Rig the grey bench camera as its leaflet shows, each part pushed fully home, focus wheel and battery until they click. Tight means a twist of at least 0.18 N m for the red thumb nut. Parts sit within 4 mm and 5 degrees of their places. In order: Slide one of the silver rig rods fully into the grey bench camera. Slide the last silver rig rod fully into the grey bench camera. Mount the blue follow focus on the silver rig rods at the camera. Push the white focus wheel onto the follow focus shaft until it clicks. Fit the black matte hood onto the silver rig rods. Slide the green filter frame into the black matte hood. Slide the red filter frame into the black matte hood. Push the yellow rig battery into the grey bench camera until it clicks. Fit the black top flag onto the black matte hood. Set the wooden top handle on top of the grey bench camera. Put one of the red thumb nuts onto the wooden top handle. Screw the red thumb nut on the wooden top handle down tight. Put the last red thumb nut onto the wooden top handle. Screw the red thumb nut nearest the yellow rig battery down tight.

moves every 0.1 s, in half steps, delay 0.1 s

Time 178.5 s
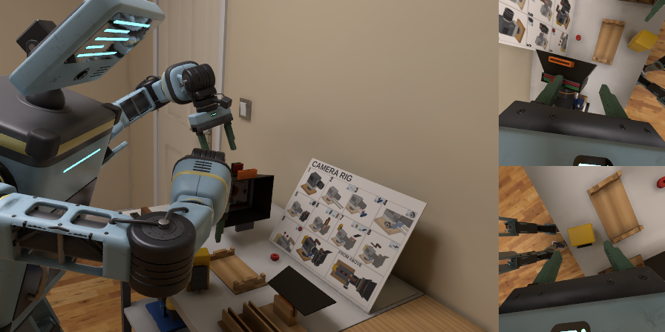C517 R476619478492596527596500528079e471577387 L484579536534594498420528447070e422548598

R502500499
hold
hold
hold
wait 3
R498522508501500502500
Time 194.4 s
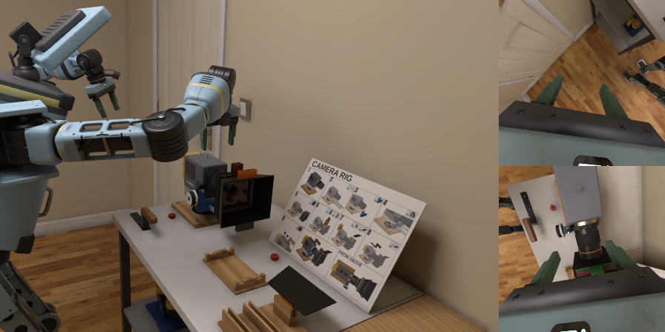C517 R480582565498598521584491553086e453558489 L365579664529594518466528410070e279549679

R548502399497500495505
R549506401499500494500
R547510402497500492500
R546516400496500493500
R547520402497500495503
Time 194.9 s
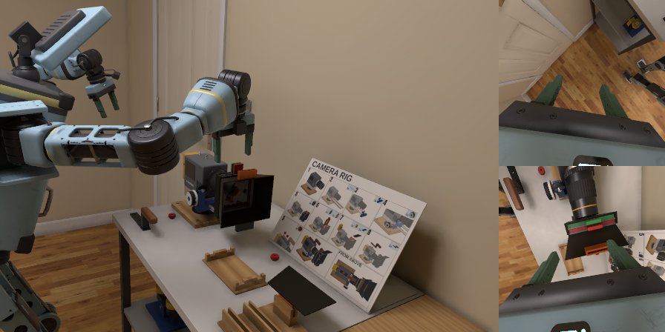C517 R493583538503598519584487553091e450560471 L365579664529594518466528410070e279549679

R547524402499500494500
R547528405497500492500e477508448
R545534406497502492500e478508453
R543538407499502494503e478510457
R544544409499500494500
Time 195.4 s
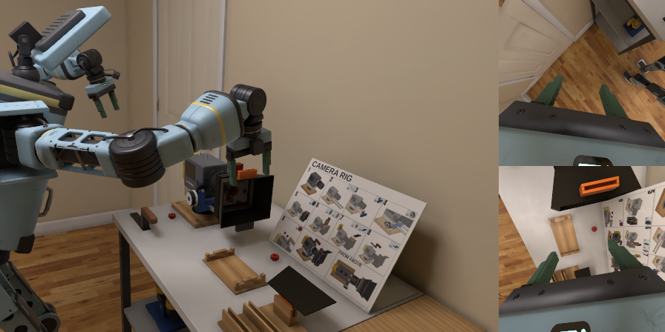C517 R506590511510598517583483553094e444563457 L365579664529594518466528410070e279548679

R543548410497500492500
R542552413497500492500
R542558415499502494500
R539564419499502494500
R535570424497502492500
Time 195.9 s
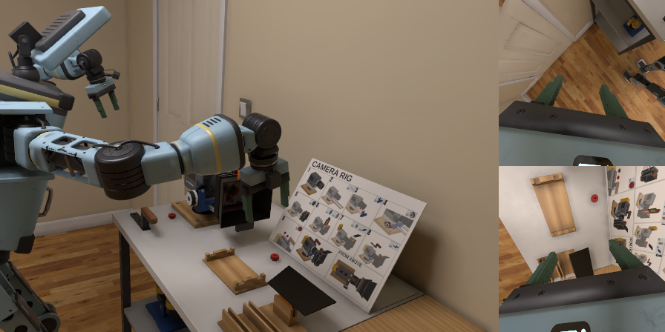C517 R518604487515598516582478552097e440567449 L365579664529594518466528410070e279549679

R536572426497502492500
R533568432499502494500
R524548452500502496500
R511524476
R505508492499500498500
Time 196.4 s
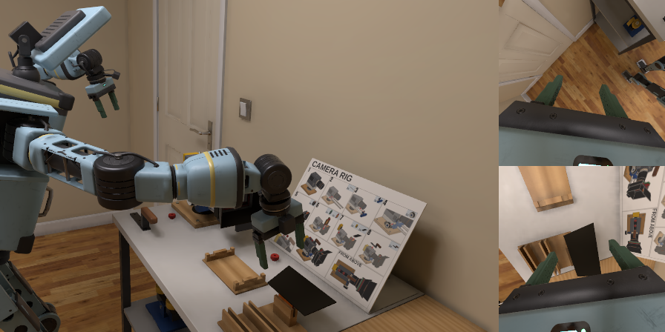C517 R526621468521597514582475551097e439572448 L366579664529594518466528410070e279549679

hold
hold
hold
hold
hold
R499500503
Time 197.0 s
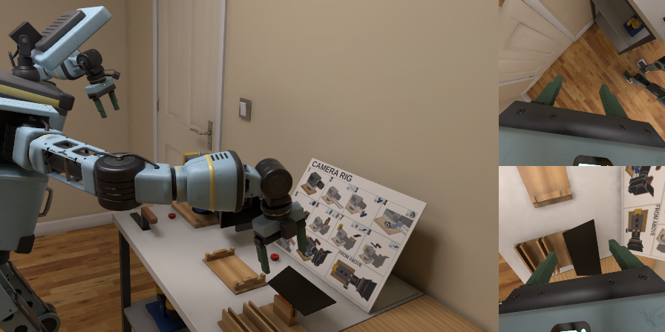C517 R527623467522597514582474551097e439572448 L365579664529594518466528410070e279549679

hold
hold
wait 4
R504518502
R509538504
R511546507
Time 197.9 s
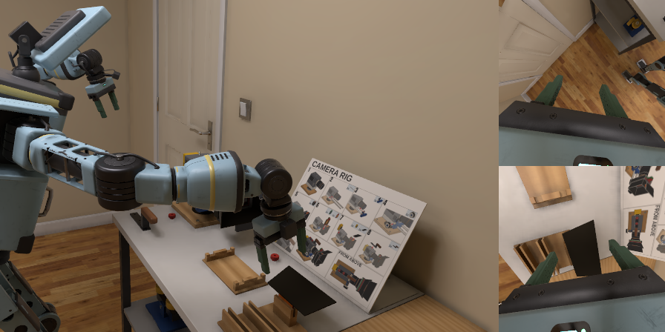C517 R527624468522597514582474551097e439572448 L365579664529594518466528410070e279549679

R511544507
R509544506
R508542505
R507532503
R504518502
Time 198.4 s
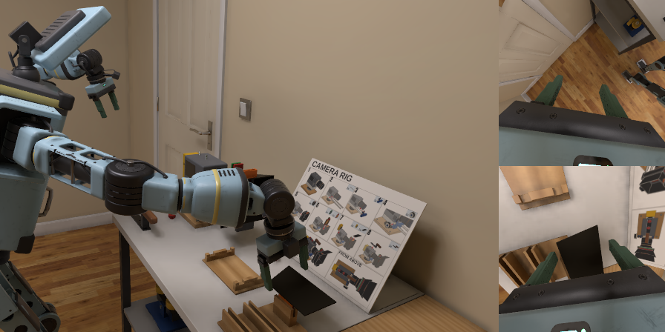C517 R530636469521597514582474551097e442577453 L365579664529594518466528410070e279549679

R502508503
hold
hold
R499498498502502499460
R499498498502502499460
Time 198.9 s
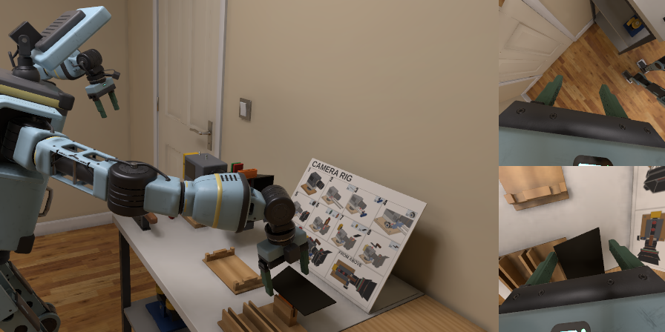C517 R531639470522597514582474551097e442578455 L365579664529594518466528410070e279549679

R500500500500500500460
R507498503499498498460
R507498503499500498490
R507498503501500497490
R507498503501498497490
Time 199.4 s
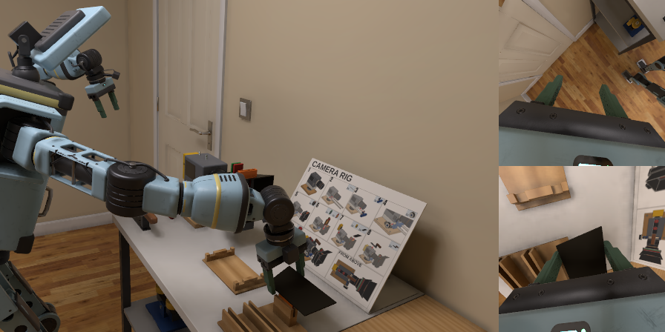C517 R530639469521597514583475550077e442578454 L365579664529594518466528410070e279549679

hold
hold
hold
hold
R508460505
R509424511499502498500
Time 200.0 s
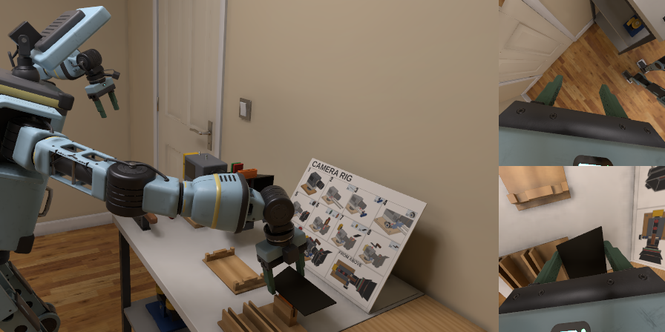C517 R530639469521597514582475551077e442578454 L365579664529594518466528410070e279549679

R503414531500514500500
R494430546499526503500
R491442553499532503500e505474504
R490452556500536504500
R491456557499538506500
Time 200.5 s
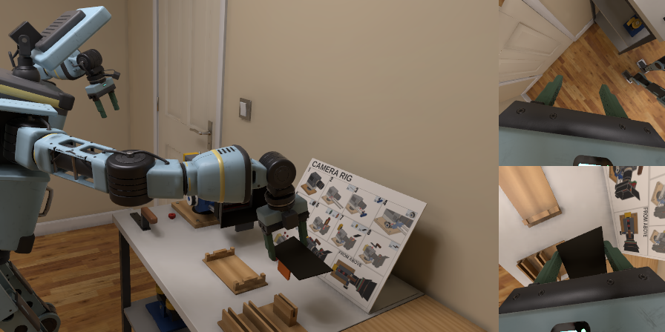C517 R530620478522597510590476536077e443571454 L365579664528594518466528410070e279549679

R489456558498536504500
R489454558499536503500
R488456557499536503500
R488456557498536501500
R490456556498536501500
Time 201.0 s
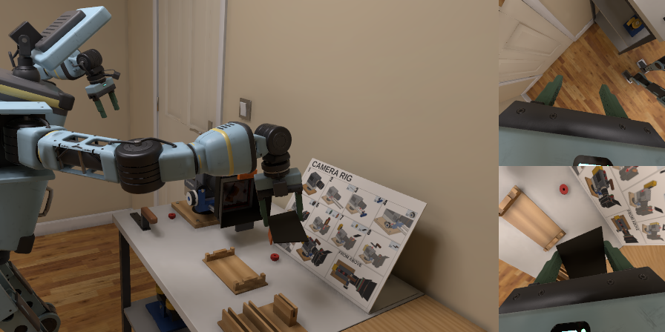C517 R527608494520598502598480503077e446567461 L365579664528594518466528410070e279549679

R491456557498538501500
R489456558498538501500
R489456558497536499500
R488454557497536499500
R488456557499536498500
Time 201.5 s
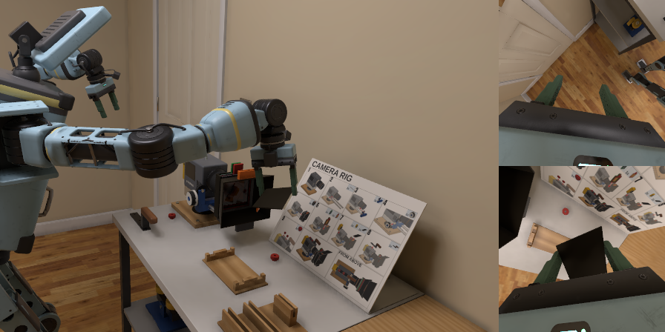C517 R524596509519598493593480469077e450561473 L365579664528594518466528410070e279549679

R488456557498536497500
R490456556496536498500
R491456557498536497500
R491454557497536495500
R489454554497536495500
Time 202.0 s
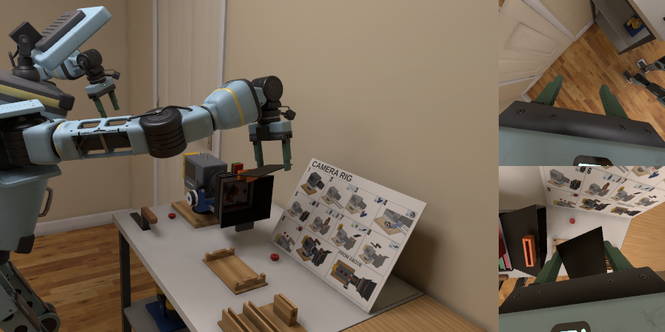C517 R521584525517597485576478439077e452554490 L365579664528594518466528410070e279549679

R491454553497536495500
R495462548499534494500
R494498536498526497500
R497534521499514498500
R500538507500506500500
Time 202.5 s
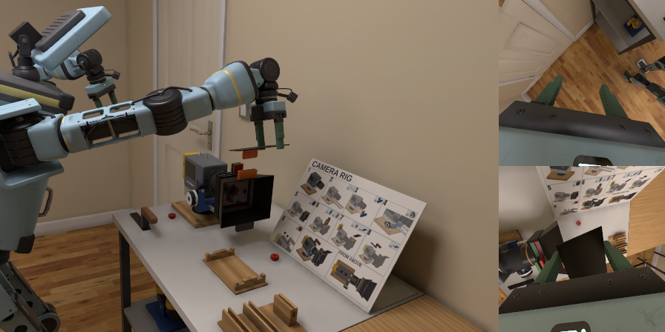C517 R518575538515596478553474419077e449547510 L365579665529594518466528410070e279548679

R500520500
hold
hold
hold
hold
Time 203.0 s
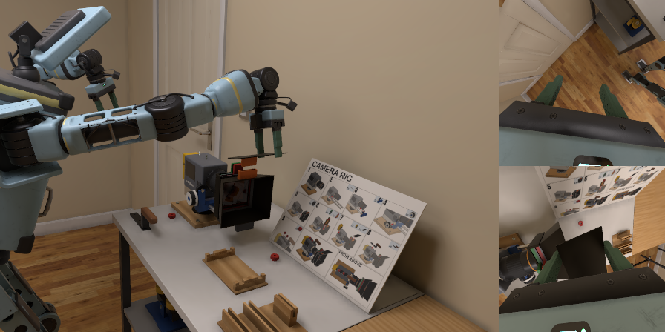C517 R518580539514596478551474418077e450550509 L365579664529594518466528410070e279549679

hold
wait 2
R502506499
R501512497
R501516497
R502512499
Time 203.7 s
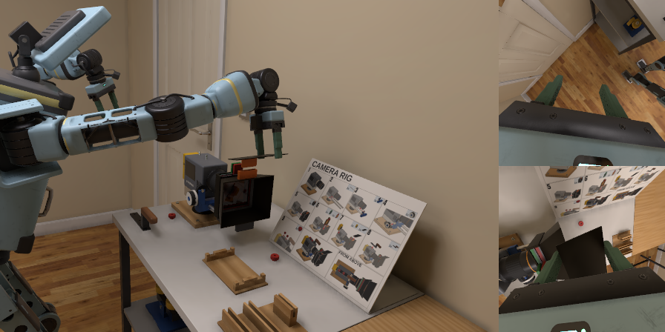C517 R518582539514596478551474418077e451551508 L365579664529594518466528410070e279549679

R500508500
R497506502
hold
R499502503
R498500504
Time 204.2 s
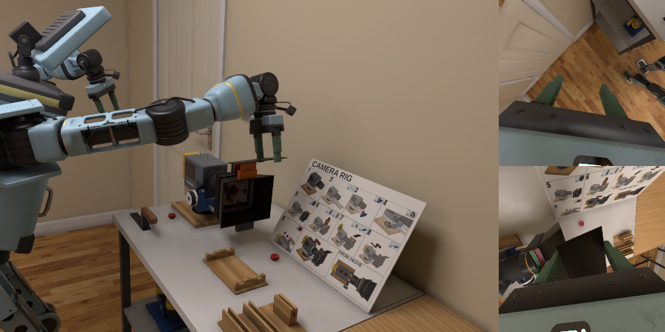C517 R518584539514596478551474418077e451553507 L365579664529594518466528410070e279549679

R498500504
R500504500
R502508499
R502508499
hold
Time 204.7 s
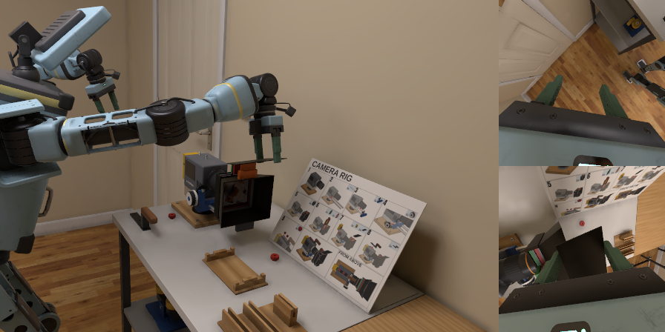C517 R518585540514596478551474418077e451553507 L365579664529594518466528410070e279549679

R500500500499500498500
hold
hold
R500508500
R500514500
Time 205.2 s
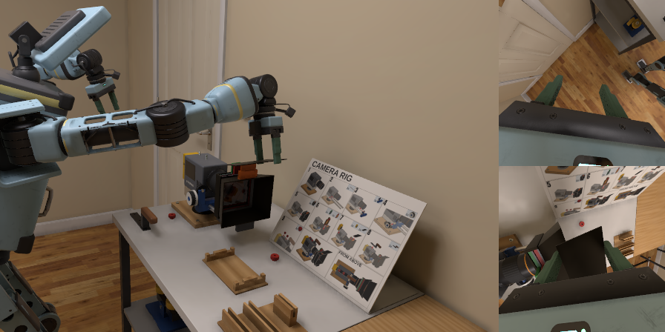C517 R518585540515596477551473418077e451554506 L365579664529594518466528410070e279549679

R500518500
R500516500
R500510500
hold
hold
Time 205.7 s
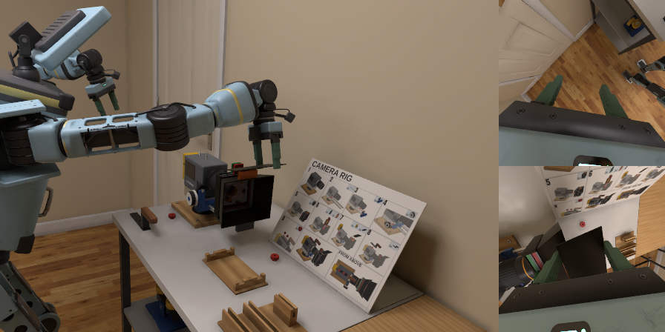C517 R518589540515596477551473418077e452556505 L365579664529594518466528410070e279549679

R501502502500500500515
hold
hold
hold
hold
hold
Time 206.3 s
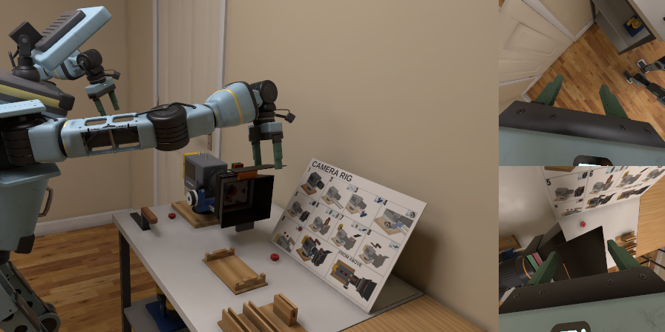C517 R518589540515596477551473418092e452556505 L365579664529594518466528410070e279549679

R495464508
R484430517500498500497
R462424522502490503500
R441444518504480510495e496468467
R426464513505472511500e499466442
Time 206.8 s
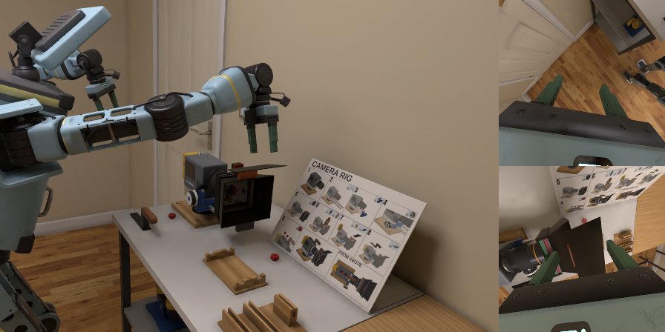C517 R512577543514597479556475421084e451550507 L365579665529594518466528410070e279549679

R418478511506468513495e498466436
R413492512507466515500e495470439
R411496516507466515495e490472443
R410502514508466514500e488468446
R411510513508466514495e488474451
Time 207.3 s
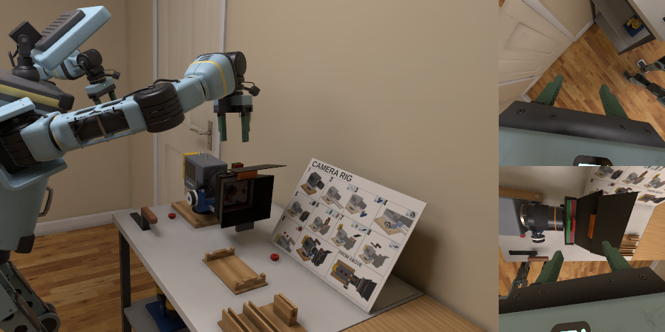C517 R490572547509599488579486441074e449541491 L365579664528594518466528410070e279548679

R411514513510466513500e491486456
R412524514510466513495
R417530514509466511500
R419534513509466511495
R419538513511464510500
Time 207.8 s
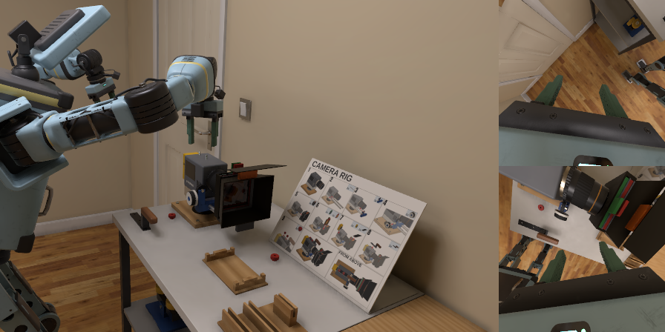C517 R467577551502600498595497469059e447540480 L365579664528594518466528410070e279548679

R422544511511464507495
R426550510511466507500
R429556511511466507496
R435560512513466506500e503526482
R439562512513466506500e503526482
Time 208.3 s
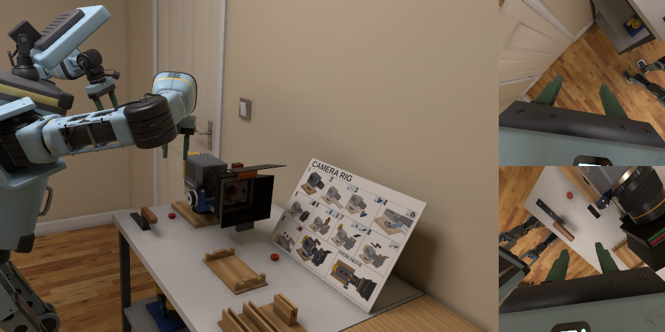C517 R446591554496600508600504501050e448547474 L365579664529594518466528410070e279548679

R441566508512466504500
R447566509514466503496
R453574508514466503500
R460574508515466502500
R463576509517466501500
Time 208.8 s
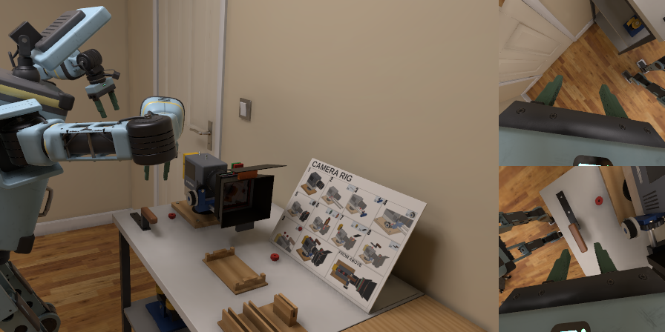C517 R432610557489598518594504534046e449556471 L365579664529594518466528410070e279549679

R468576508516470499500e500536493
R479554504512480500500
R489526502506488501500
R496510500
hold
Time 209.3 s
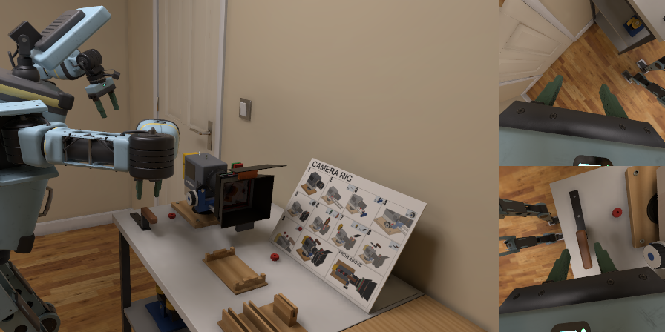C517 R426624558484596525585500553046e449564469 L365579664529594518466528410070e279548679

hold
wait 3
R497522507502500499500
R493544511
R492552514
R492550514
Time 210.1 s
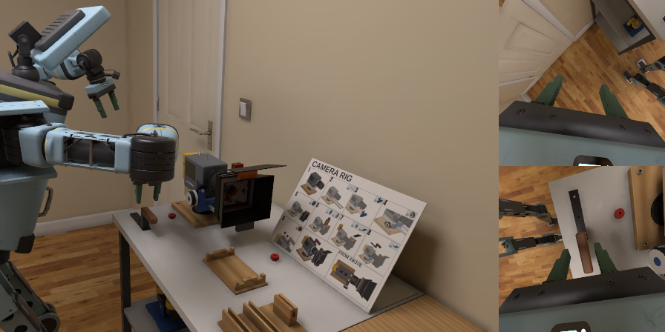C517 R425629560485596525585500553046e450567471 L365579664529594518466528410070e279548679

R492550514
R491548512
R494534509
R498518504
hold
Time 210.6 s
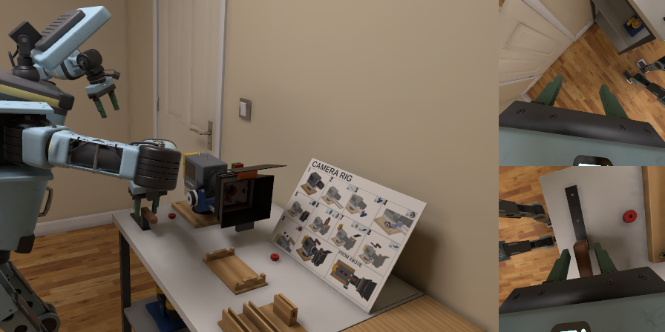C517 R423641563485596525585500553046e451573476 L365579664529594518466528410070e279548679

R500502500
R500500500500500500460
R498500501500500500460e502492503
R498500501500500500460
R500500500500500500470
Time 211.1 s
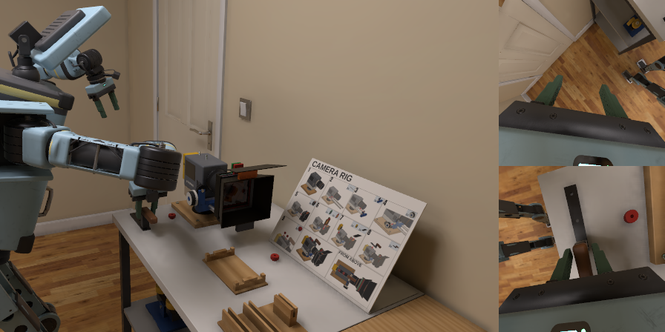C517 R423642563485596525585500553030e451573477 L365579664529594518466528410070e279548679

hold
hold
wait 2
R503460501
R507422503
R513402506
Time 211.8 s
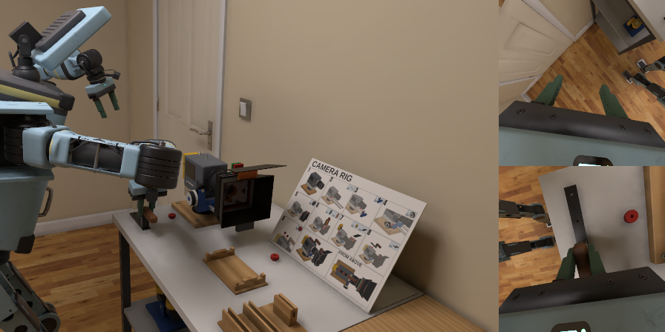C517 R424639563485596525585500553024e451572476 L366579664528594518466528410070e279549679

R517400508
R524398511e498450501
R527400514e498450504
R530402514500498500500e497456507
R536402516e497460514
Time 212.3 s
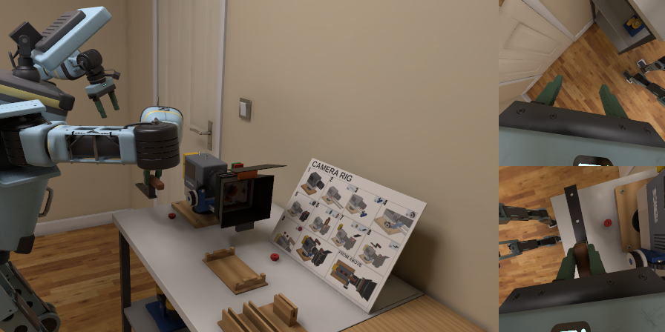C517 R429612565485596525585500553024e451559476 L365579664528594518466528410070e279549679

R539406518e497462518
R545410519e498464523
R553412524e498466527
R559418527e498468534
R568428530
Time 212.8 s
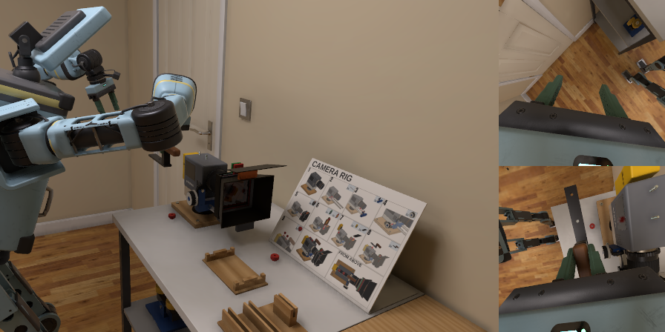C517 R440586570484596525584500554024e450549481 L365579664528594518466528410070e279549679

R578442534499498498500
R586460536
R592476537502500499500
R594498538502502499500
R590516536
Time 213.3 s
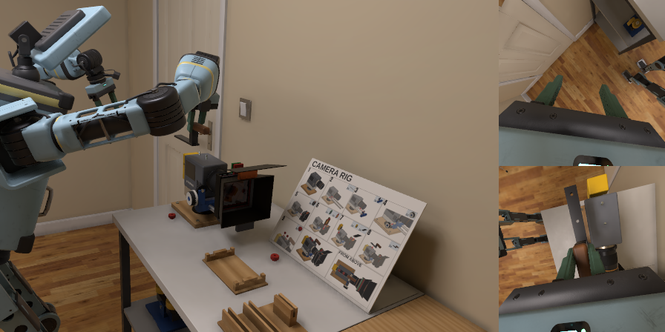C517 R462572579483595525584500555024e450544496 L365579664528594518466528410070e279548679

R564542524500502500500
R533558512
R514546503
R503522498
hold
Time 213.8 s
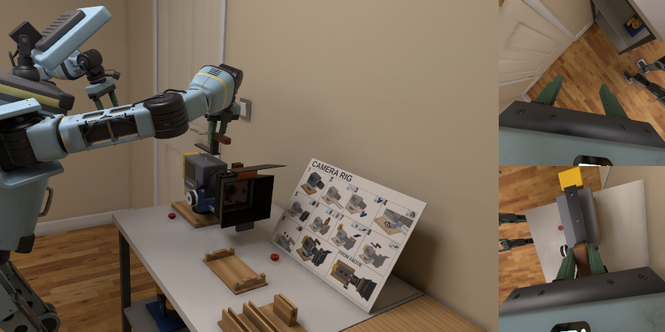C517 R476581585483595525584501554024e451549505 L366579664528594518466528410070e279548679

hold
hold
hold
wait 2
R498506501502500499500
R497512502e501502490
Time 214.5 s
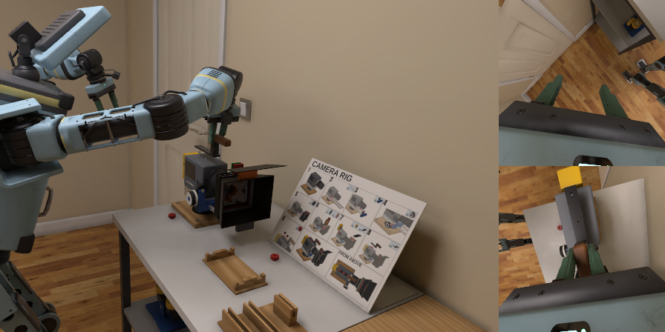C517 R476582585484595525584500554024e451549504 L365579664529594518466528410070e279548679

R498514501e501500494
R500512500
R498510501
R498512501
hold
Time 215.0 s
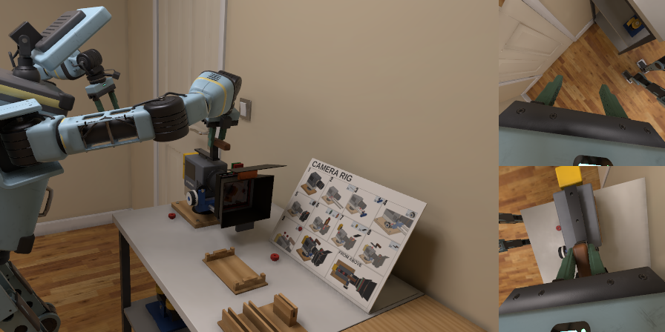C517 R476585585484595526585499553024e451550503 L365579664529594518466528410070e279549679

hold
hold
hold
R500504500503500501500
R500510500
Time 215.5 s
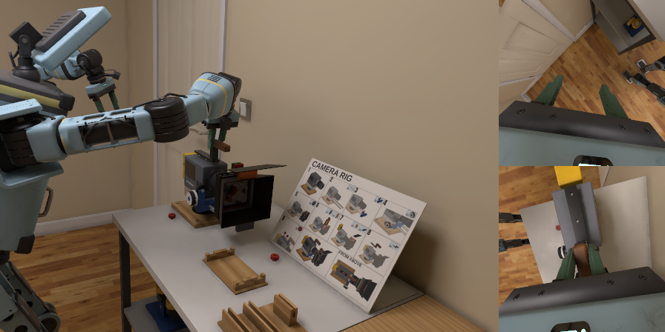C517 R476587585484595526585499553024e451550503 L365579664529594518466528410070e279549679

R498514501
R499512503
R499508503
hold
hold
